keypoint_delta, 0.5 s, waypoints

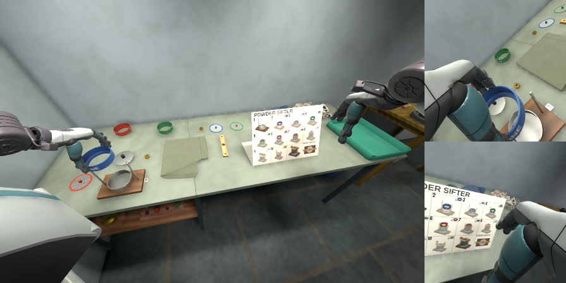R 474 331 414, 0 100 0, 42 0 91, 119, tips 21 -14 152, 30 130 154, 6 130 155. L -464 438 362, 0 100 1, -11 1 -99, 103, tips 22 4 153, 30 -120 154, 6 -120 154. Base. Head 25 45. Camera 670, 0 70 71, 100 0 0

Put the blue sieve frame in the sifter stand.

R500500499t500500500 L507588501501500514498500484t500485502i500510501m500505500 B500500500
